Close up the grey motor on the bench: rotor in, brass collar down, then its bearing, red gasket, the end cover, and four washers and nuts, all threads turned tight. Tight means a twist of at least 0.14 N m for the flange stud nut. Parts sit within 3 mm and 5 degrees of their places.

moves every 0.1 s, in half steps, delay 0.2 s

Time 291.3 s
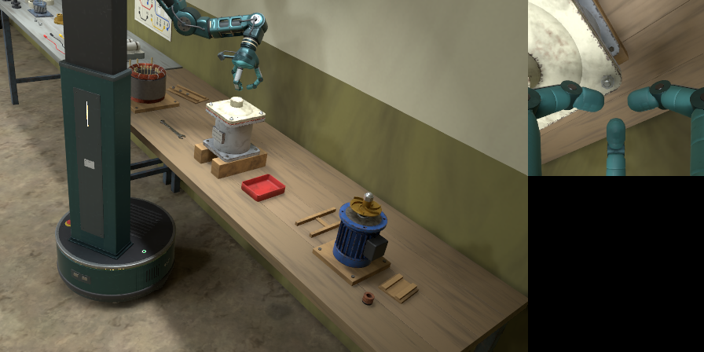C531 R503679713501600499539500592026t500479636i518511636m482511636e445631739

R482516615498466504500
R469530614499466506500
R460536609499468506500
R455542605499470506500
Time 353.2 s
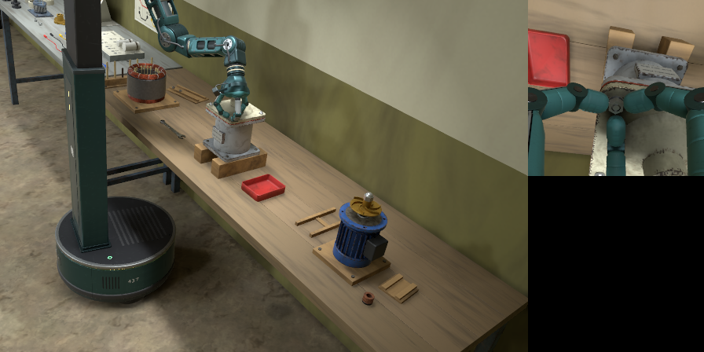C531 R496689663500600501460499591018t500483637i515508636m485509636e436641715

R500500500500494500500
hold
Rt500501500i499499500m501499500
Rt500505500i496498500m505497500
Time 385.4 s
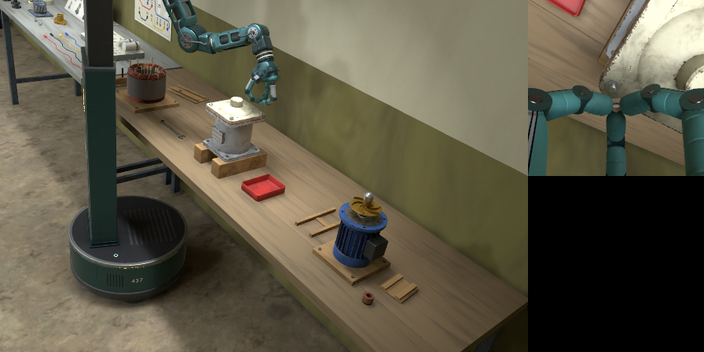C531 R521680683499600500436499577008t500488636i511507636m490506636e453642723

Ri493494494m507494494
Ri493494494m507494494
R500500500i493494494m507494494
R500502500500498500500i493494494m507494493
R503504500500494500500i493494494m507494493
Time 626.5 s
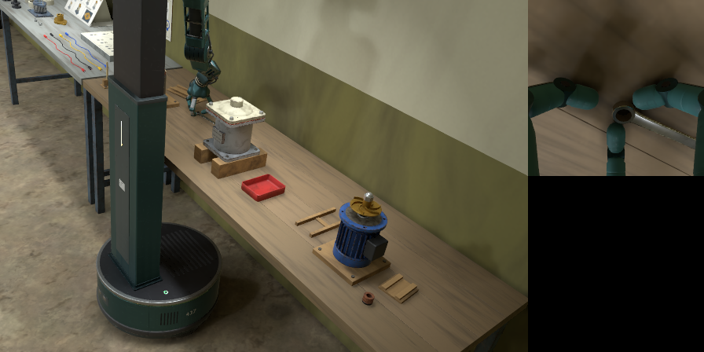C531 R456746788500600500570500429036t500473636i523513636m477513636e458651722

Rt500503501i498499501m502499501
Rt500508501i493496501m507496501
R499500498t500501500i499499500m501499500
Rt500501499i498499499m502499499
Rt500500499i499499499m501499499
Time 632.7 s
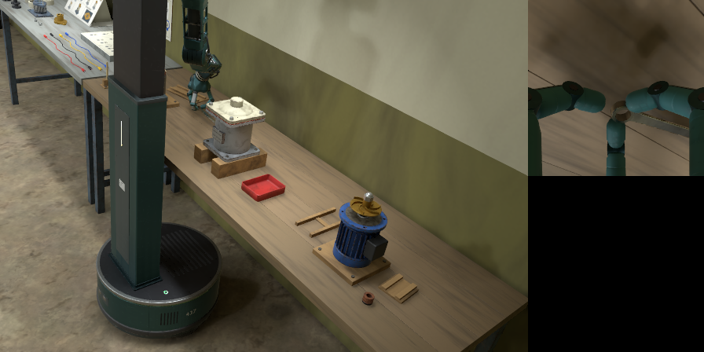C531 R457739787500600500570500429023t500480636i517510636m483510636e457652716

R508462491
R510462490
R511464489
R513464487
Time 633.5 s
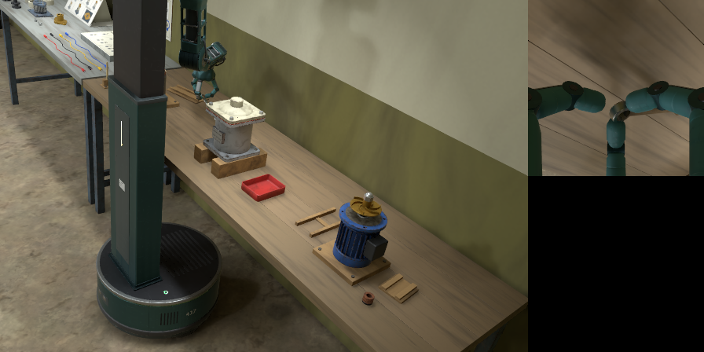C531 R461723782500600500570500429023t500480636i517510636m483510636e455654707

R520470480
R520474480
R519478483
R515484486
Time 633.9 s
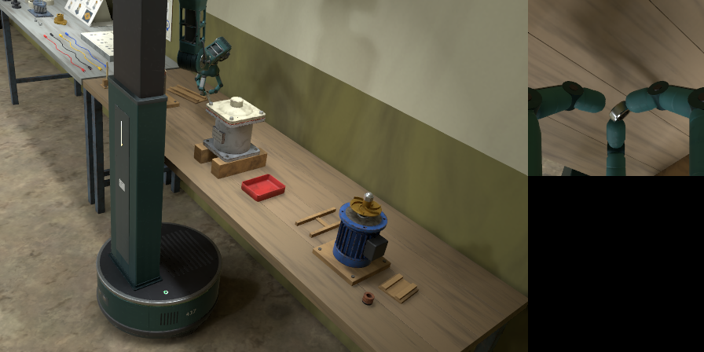C531 R466716778500600500570500429023t500480636i517510636m483510636e455654704

R508490491
hold
hold
R500500500
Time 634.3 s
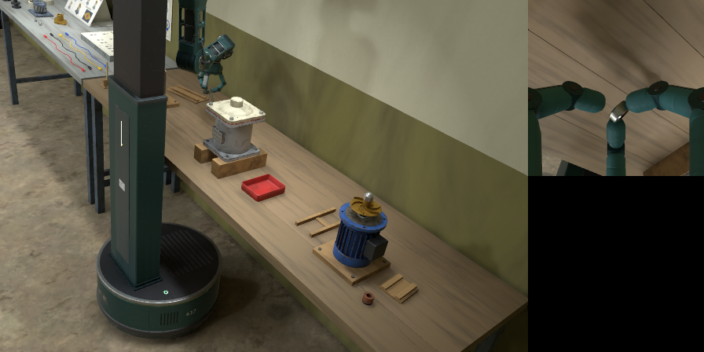C531 R468713775500600500570500429023t500480636i517510636m483510636e454654702

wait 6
R503496498
R505494494
R509490488
R515486483t500501500
R521480479
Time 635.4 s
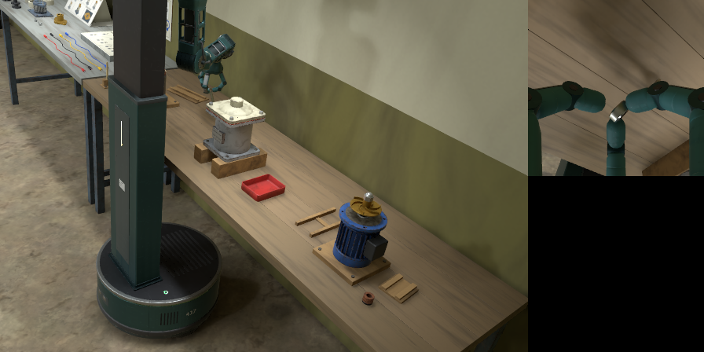C531 R469713775500600500570500429023t500480636i517510636m483510636e454654702

R523474477i499499500
R523470477m501499500
R518468481
R497472502500502500500t500501501i499499501m501500501
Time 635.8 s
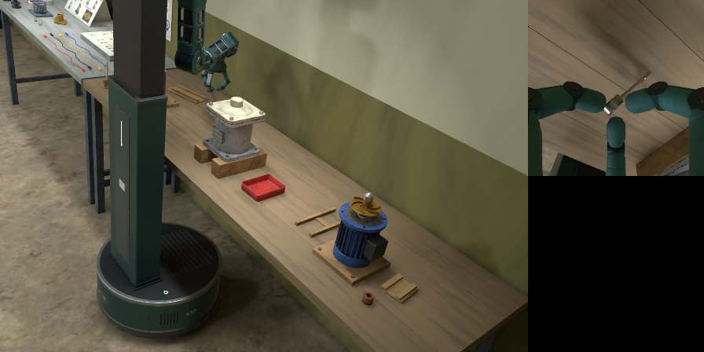C531 R473708770500600500570500429021t500481636i516509636m484509636e454654700

R475478527500504500500t500501500i499500500m501500500
R463484541500506500500i499499500
R459490545
R458494547500504500500t500501500i499499500m501499500
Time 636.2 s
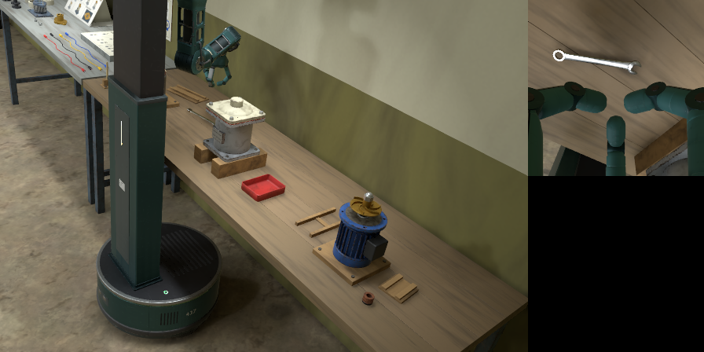C531 R473702771500600501569500428019t500482636i515509636m485509636e454654700

R459498549
R461500548500502500500
R461502548500502500500t500501500i499499500
R459504549
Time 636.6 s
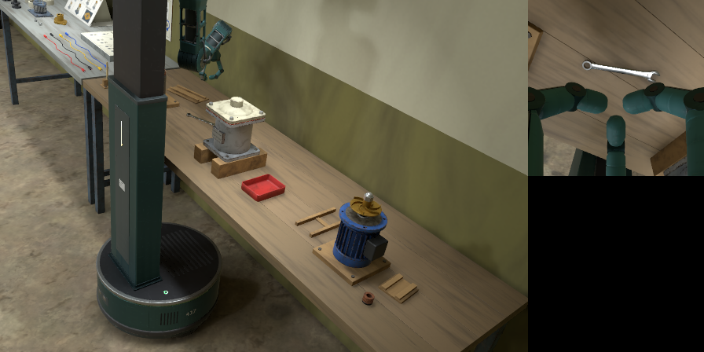C531 R464701781500600500567500426017t500482636i514508636m486508636e455654705

R459504549501502502500t500501501i501500501m500500501
R459502549
R461502548501502502500
R461504548
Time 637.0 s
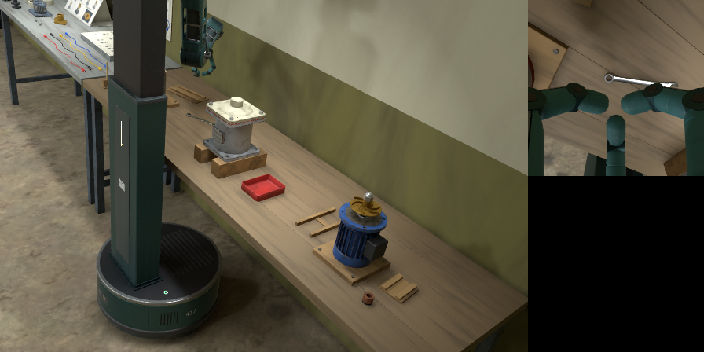C531 R455702791500600500566500425016t500483636i513508636m486508636e455653714

R461504548500502500500
R464502545
R469502539503502500500
R476502531
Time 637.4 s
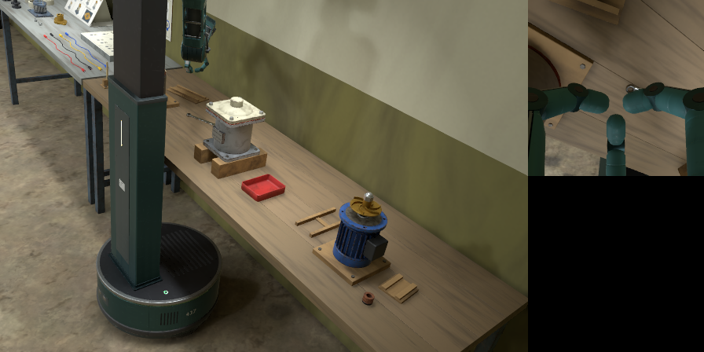C531 R446703802500600499565500424016t500484637i514508637m486508637e454651723

R481500522
R487500515500500500500
R492500509
R496500505
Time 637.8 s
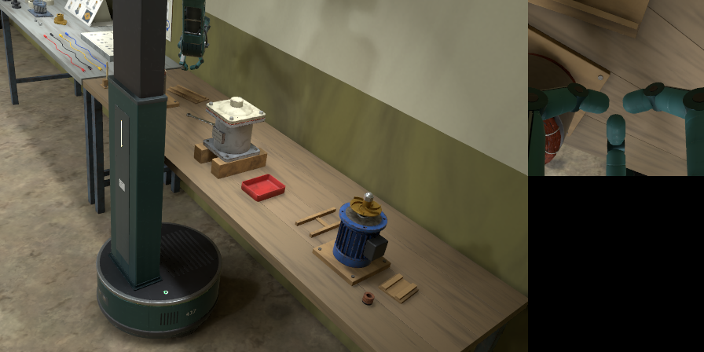C531 R440703809500600500564500423016t500484637i514508637m486508637e453649729

hold
R500500500
hold
R500500497t500498500i502501500m498501500
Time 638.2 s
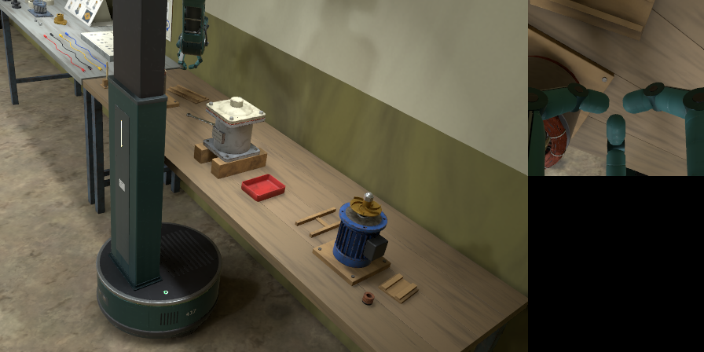C531 R439703810500600500564500423016t500484637i514508637m486508637e452648731

R503508490t500492500i507504500m493504500
R505518481500496500500t500490500i508505500m492505500
R510534464500490500500
R517548447500488500500
R522560433500484500500
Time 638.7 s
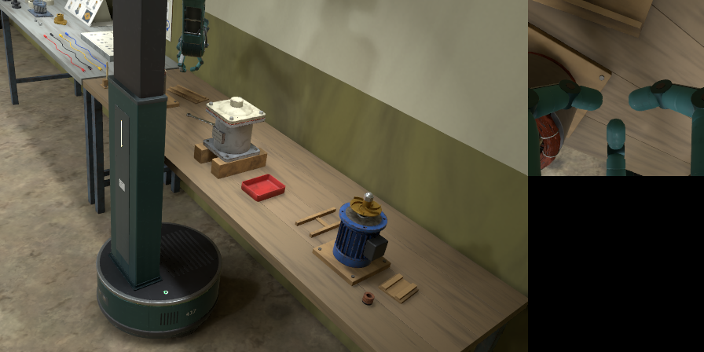C531 R440705808500600500565500424028t500477637i519511637m481511637e452649729

R522564427500482500500
R521566426500482500500
R520566427500484500500
R519564433500484500500
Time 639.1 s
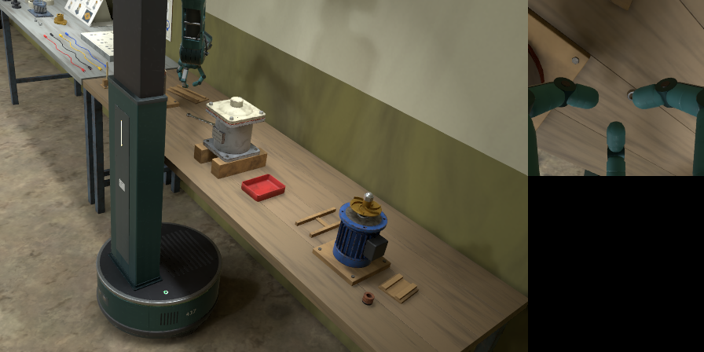C531 R444719793500600500574500433036t500473637i523513637m478513637e454652717

R518556441500486500500
R513540457500490500500
R508524474500494500500
R503510488
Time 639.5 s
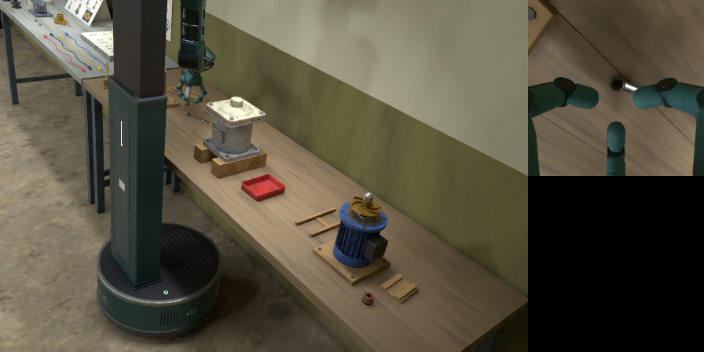C531 R448731780500600500581501441036t500473637i523513637m478513637e454654707

R502502496
hold
hold
R498508504499496498500
R495520506499494498500
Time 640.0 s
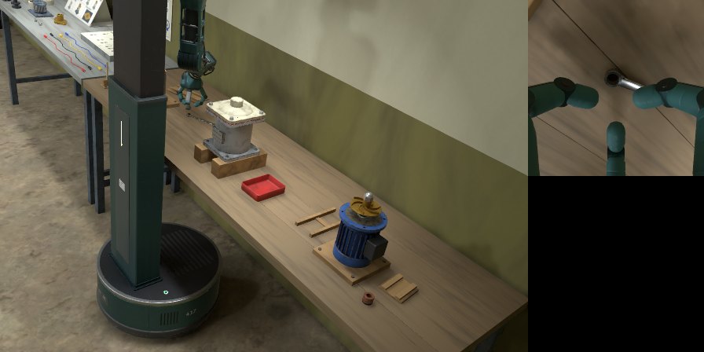C531 R449734777500600501582501443036t500473637i523513637m478513637e454654705

R493534510500490500500
R491544515500488500500
R491542512500490500500
R495532506500494500500
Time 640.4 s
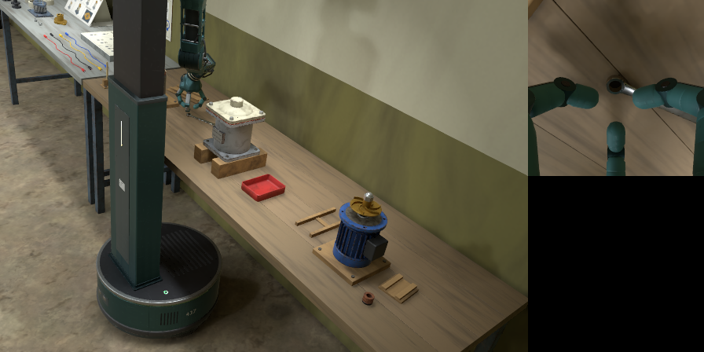C531 R448738778500600500585500447036t500473637i523513637m478513637e454654709

R497522502
R500514500
hold
hold
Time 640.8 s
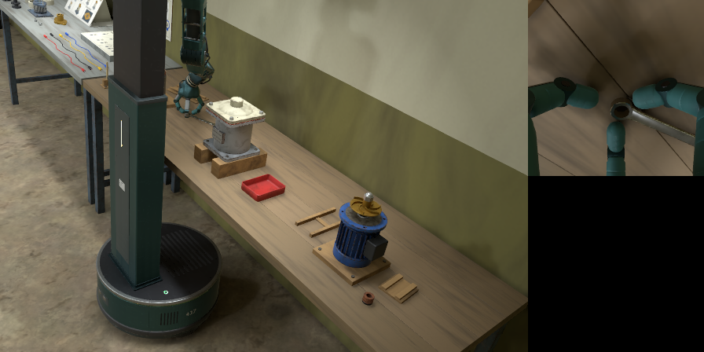C531 R447745780500600500587500451036t500473637i523513637m478513637e455652716

Rt500504500i497498500m502499500
Rt500506500i495497500m504497500
R499500498
Rt500504500i496497500m504498500
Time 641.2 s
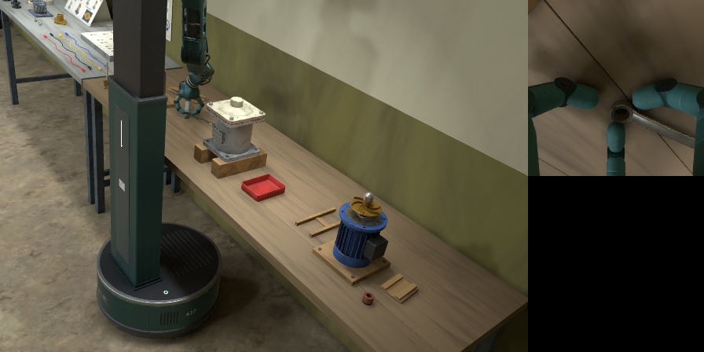C531 R447746780500600500587500451035t500474637i522513637m478513637e455652716

Rt500503500i496497500m504497500
R500500500t500503500m504498500
Rt500501500i499500500m501500500
Rt500500499i497498498m503498498
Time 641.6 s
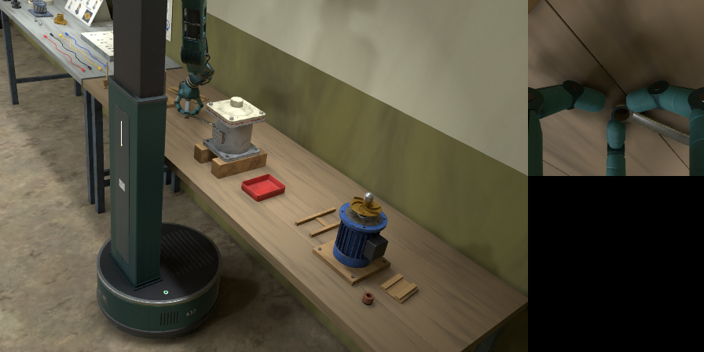C531 R447746780500600500587500451023t500480636i517510637m483510637e455652716

Rt500501498i495497496m505497496
hold
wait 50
R500496500
R500490500
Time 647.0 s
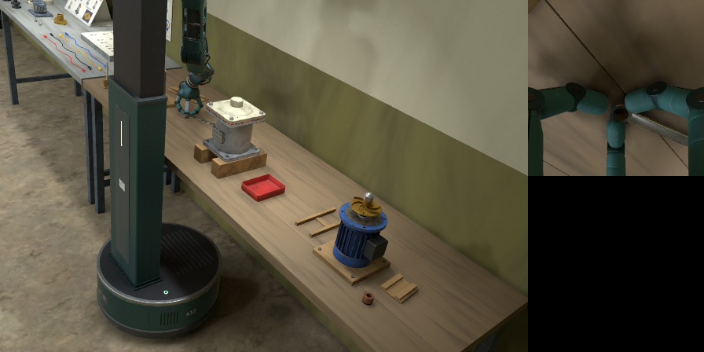C531 R447746780500600500587500451020t500483635i516509636m483510636e455652716

R502484499
R503480498
R505474496
R506470498
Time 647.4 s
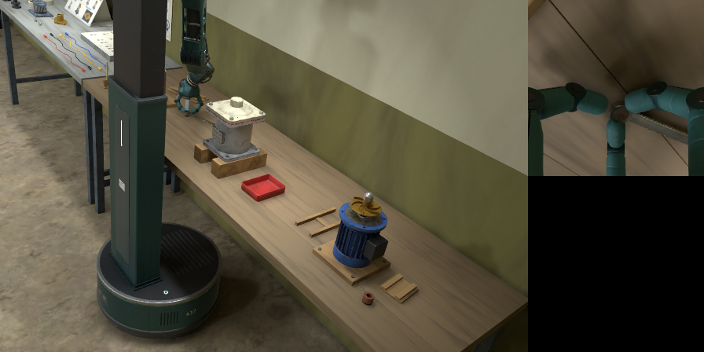C531 R447744780500600500587500451020t500483635i516509636m483510636e455653715

R507470502500502500500
R506474508500504500500
R504482515500510500500
R501492522498514501500
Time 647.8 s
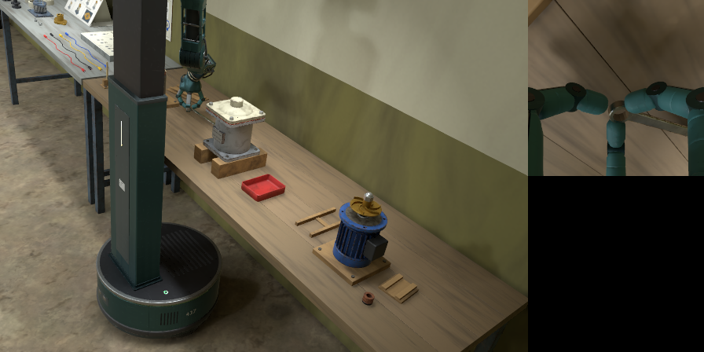C531 R448737780500600500587500451019t500483635i516509636m484509636e455653711

R502498526500514500500
R502500526500514500500
R501500524500516500500
R501498527500516500500
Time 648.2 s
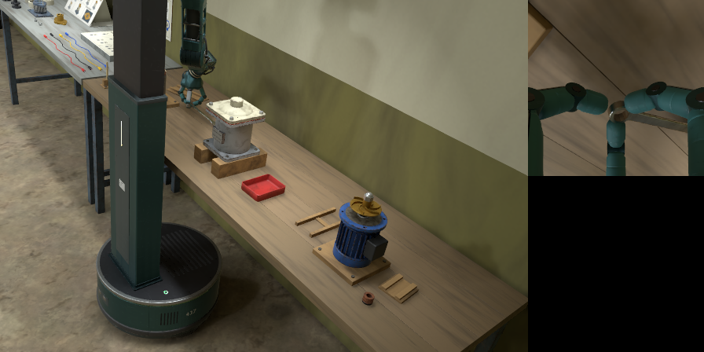C531 R449736784500600500582500442019t500483635i515509636m484509636e455653713

R501500527500516500500
R502500529500516500500
R502500529500514500500
R502500529502514499500
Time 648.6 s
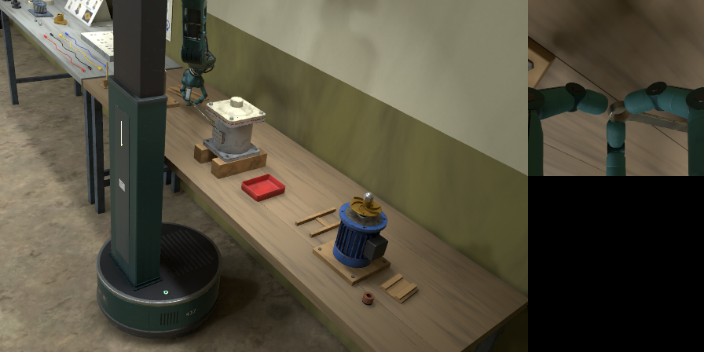C531 R449736789500600500575500434019t500483635i515509636m484509636e455652717

R502500532502516499500
R500500530500516500500
R502498532500514500500
R503498533500514500500
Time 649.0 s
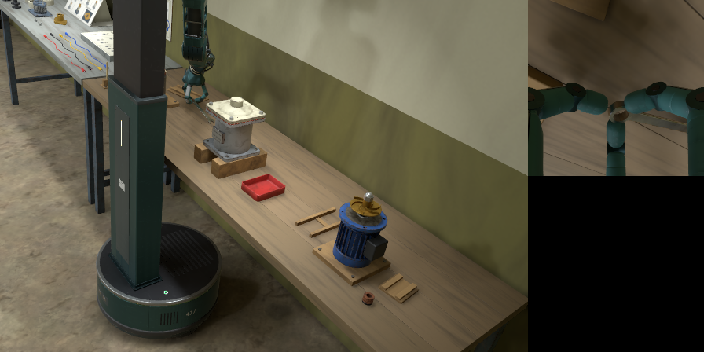C531 R450736796500600500567500426019t500483635i515509636m484509636e455651723

R501498534500516500500
R501498534502516499500
R504488528502512499500
R507478515500510500500
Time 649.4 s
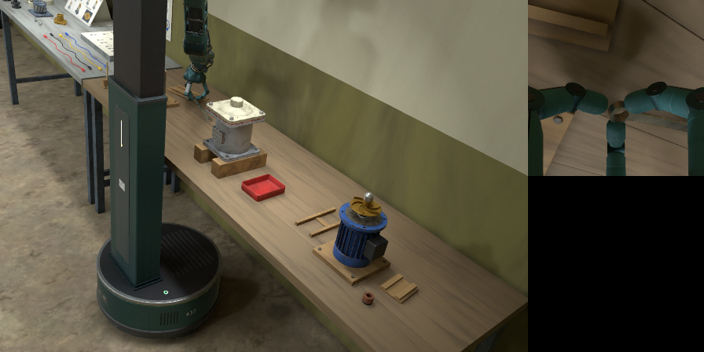C531 R450736804500600500557500418019t500483635i515509636m484509636e455648730

R508468501
R510462487
R511460481
R513462477
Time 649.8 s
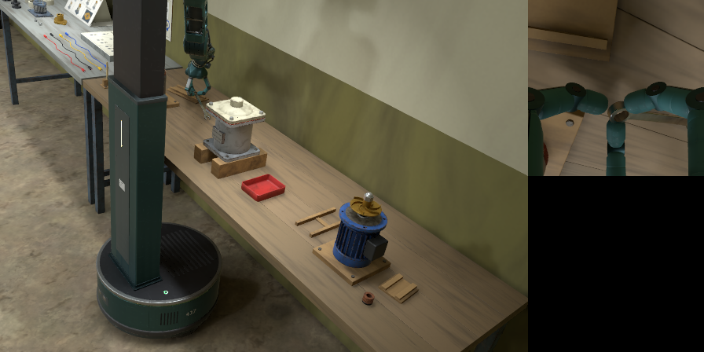C531 R451730806500600500552500414019t500483635i515509636m484509636e455648731

R515464476
R513466475
R515468476
R516470475
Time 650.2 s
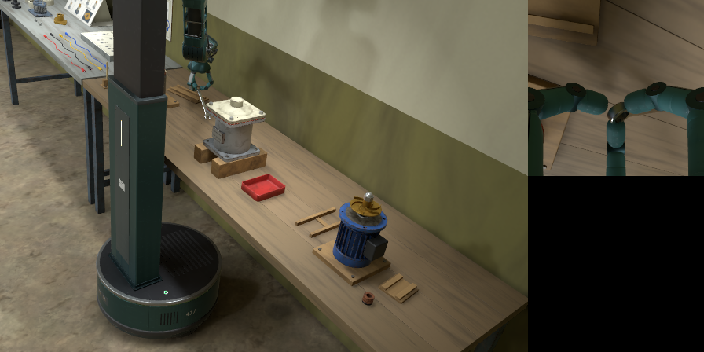C531 R454722801500600500552500415019t500483635i515509636m484509636e456651723

R516474472
R515478473
R511484481
R507490490
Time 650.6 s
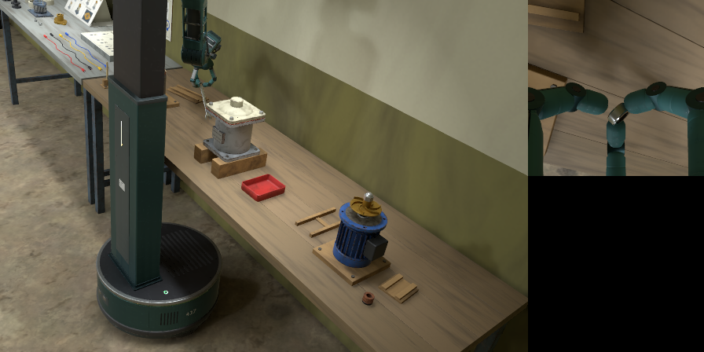C531 R457716796500600500552500415019t500483635i515509636m484509636e456652716

hold
R500498500
hold
hold
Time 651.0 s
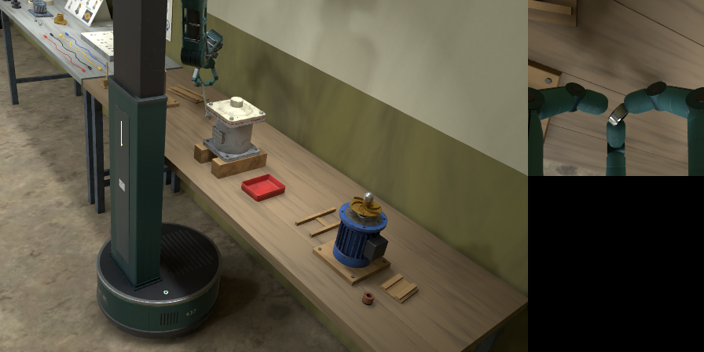C531 R459714793500600500552500415019t500483635i515509636m484509636e456653714

R504496495
R507494490
R511490481
R515486473
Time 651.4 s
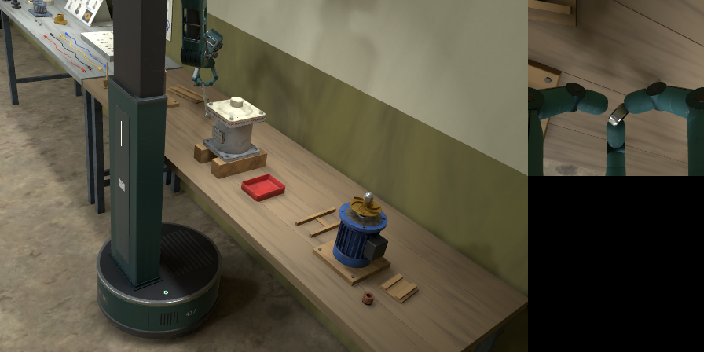C531 R459714793500600500552500415019t500483635i515509636m484509636e456653713

R518484468
R520486467
R519488465
R520490467
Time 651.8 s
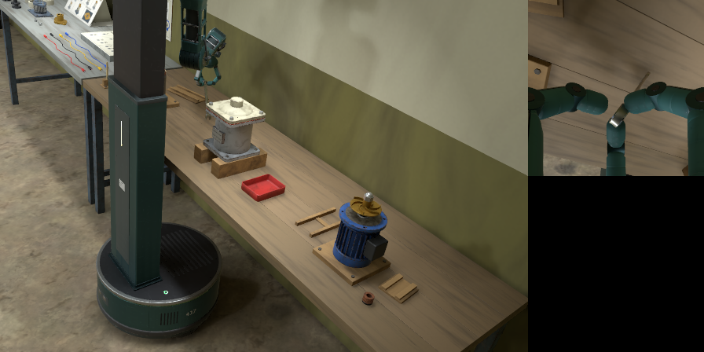C531 R462711787500600500552500415019t500483635i515509636m484509636e455654709

R520494467
R518496468
R515496476
R509498485
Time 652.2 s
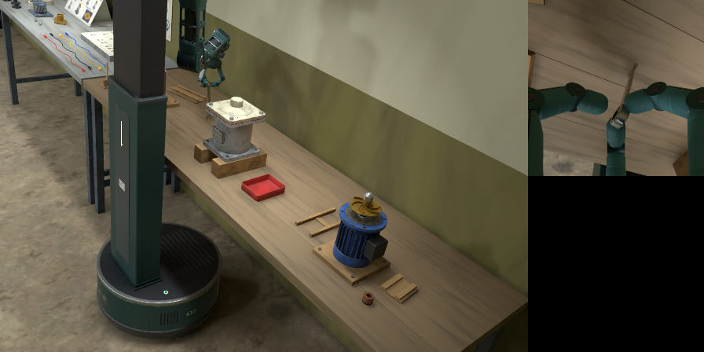C531 R467709780500600500552500415019t500483635i515509636m484509636e454654703

hold
R502500499
hold
hold
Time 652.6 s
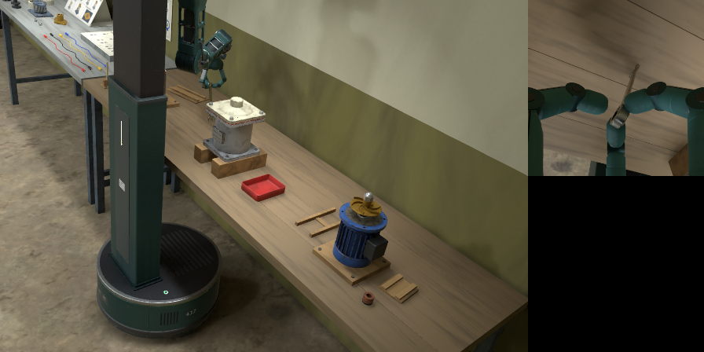C531 R468709777500600500552500415019t500483635i515509636m484509636e454654701

hold
hold
hold
hold
